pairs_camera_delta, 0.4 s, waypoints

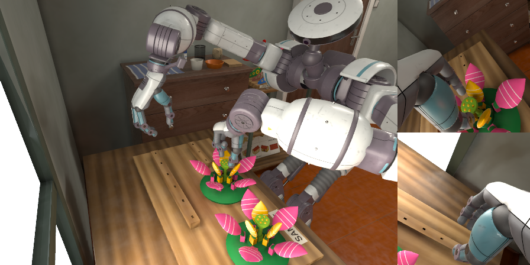R -122 -25 810, 29 74 61, -85 49 -19, 40, tips 21 28 153, 34 88 154, 9 88 155. L 89 80 838, -1 86 50, 46 45 -76, 23, tips 21 -27 153, 23 -87 155, 8 -54 90. Base. Camera 633, 2 -86 -50

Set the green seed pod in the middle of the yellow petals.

R: position x=+0 y=+0 z=+0 grip=+1 thumb thumb_x=+0 thumb_y=+0 thumb_z=+0 index index_x=+0 index_y=+0 index_z=+0 middle middle_x=+0 middle_y=+0 middle_z=+0 | L: position x=+0 y=-59 z=-34 rotation rx=+0.0 ry=-0.1 rz=+0.0 grip=+1 thumb thumb_x=+1 thumb_y=+0 thumb_z=+0 index index_x=-1 index_y=-3 index_z=+0 middle middle_x=+0 middle_y=+0 middle_z=+3 | base forward=+0 left=+0 turn_left=+0.0
